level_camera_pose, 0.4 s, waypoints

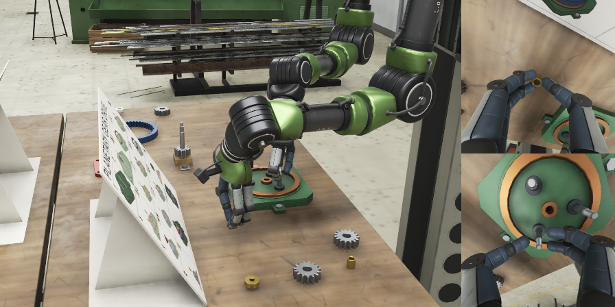R 111 573 1162, 0 100 0, 31 0 95, 24, tips 0 -21 129, 12 20 131, -12 20 130. L 6 577 988, 0 100 0, -50 0 86, 6, tips 0 13 145, 12 -11 147, -12 -10 146. Base. Camera 622, 0 41 91, 100 0 0
R528643540500600500531500595024t500500500i500500500m500500500 L502644497500600500450500586006t500500500i500500500m500500500 B500500500

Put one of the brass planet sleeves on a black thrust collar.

R528634558500600500529500596024t500501500 L507633523500600500450500586000t500496498i500504499m500504498
